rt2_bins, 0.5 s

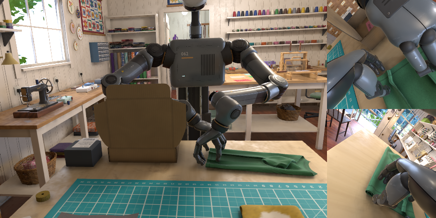R 396 24 31, 4 14 -99, 31 94 15, 40, tips 17 19 123, 26 75 125, 6 75 125, -15 75 121. L 507 -13 31, 5 16 -98, 30 94 17, 40, tips 17 -19 124, 26 -75 125, 6 -75 125, -15 -75 121. Base. Camera 1421 -195 470, -97 1 -24, 2 100 -4

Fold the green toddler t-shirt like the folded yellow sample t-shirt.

0 128 129 119 128 128 128 150 128 128 128 128 128 128 128 128 128 128 128 128 128 129 120 128 128 128 148 128 128 128 128 128 128 128 128 128 128 128 128 128 128 128
